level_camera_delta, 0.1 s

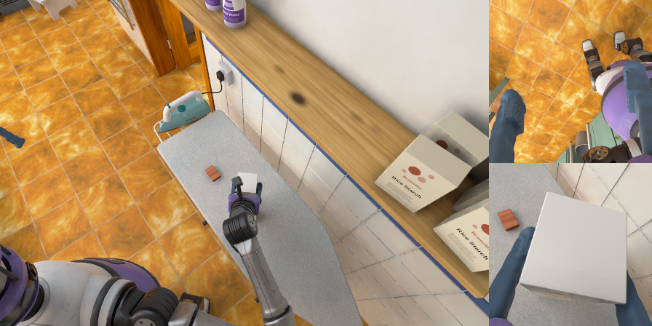R -11 827 344, 8 62 78, 100 0 -10, 63. L -697 645 416, 0 100 0, 99 0 -14, 100. Camera 2010, -2 89 46, 100 2 0

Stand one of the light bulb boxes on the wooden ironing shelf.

R500491500500500500494
